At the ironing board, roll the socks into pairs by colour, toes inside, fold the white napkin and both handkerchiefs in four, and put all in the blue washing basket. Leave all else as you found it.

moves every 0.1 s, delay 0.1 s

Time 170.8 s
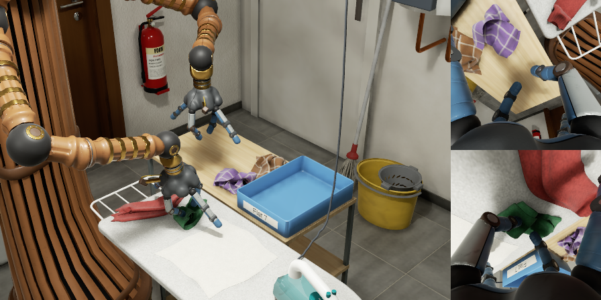C531 R460794660519595524567469567030t500476679i646500658m500525679r357500660e363693588 L473765731500600500437500422034t500527679i646500657m500473679r354500658e472686835

R497498498506500495500
R498498499504500496500
hold
R499499500
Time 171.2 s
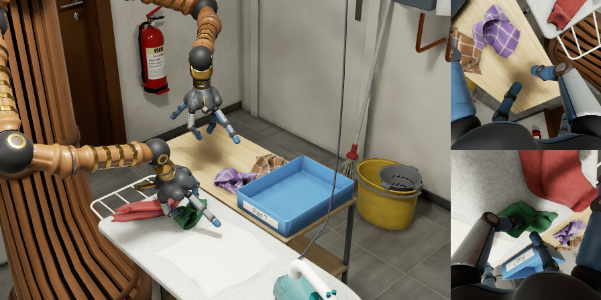C531 R460793660526591531565459564030t500476679i646500658m500525679r357500660e356695587 L473765731500600500437500422034t500527679i646500657m500473679r354500658e472686835

hold
hold
hold
R498499499501500499500t500502500m500498500r497500497
R497499499502499498500t500508500m500492500
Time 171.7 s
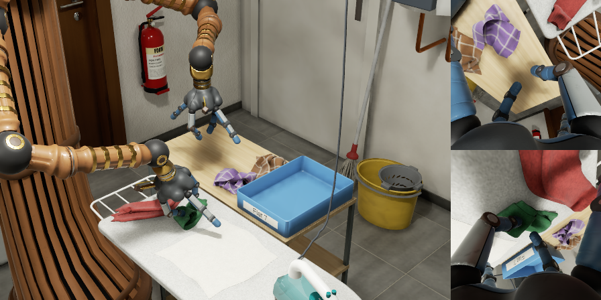C531 R460793659527591532564459564029t500476679i646500658m500525679r357500660e355695587 L473765731500600500437500422034t500527679i646500657m500473679r354500658e472686835

R496500498504498497500t500511500m500488500
R495500496505498495500t500503499i499500500m500495498r497500498
R494500495507497494500t500510494i495500504m500484491r500500499
R494500494507496494500t500503500i501500499m500497500r497500497
